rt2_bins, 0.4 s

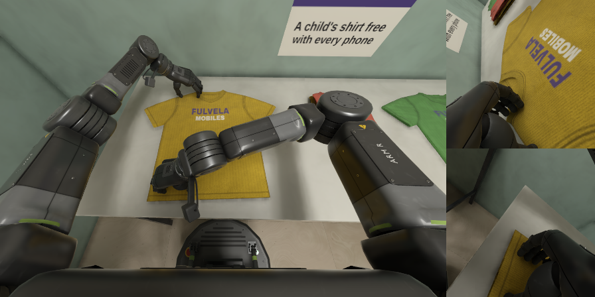R 269 141 16, 0 0 -100, 2 100 0, 60, tips 15 9 125, 21 84 126, 4 84 125, -12 85 122, -27 87 109. L 690 152 16, 20 0 -98, -3 100 -1, 60, tips 15 -10 125, 21 -84 126, 4 -85 125, -12 -85 122, -27 -87 109. Base. Head 0 50. Camera 143 1 459, 52 0 -85, 0 -100 0

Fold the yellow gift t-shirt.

0 128 128 128 128 128 128 95 128 128 128 128 128 128 128 128 128 128 128 128 128 128 128 128 128 127 128 128 128 95 128 128 128 128 128 128 128 128 128 128 128 128 128 128 128 128 128 128 128 128
